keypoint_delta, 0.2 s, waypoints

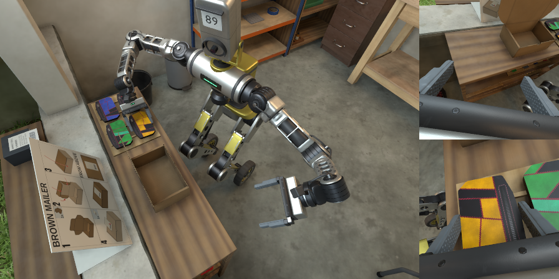R -309 912 734, 35 73 -59, -86 0 -51, 91. L 171 710 266, -82 58 -1, -1 0 100, 110. Base. Camera 1681, 2 81 58, 100 -2 0

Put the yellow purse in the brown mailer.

R504471490489500494511500507 L500500500 B500500500
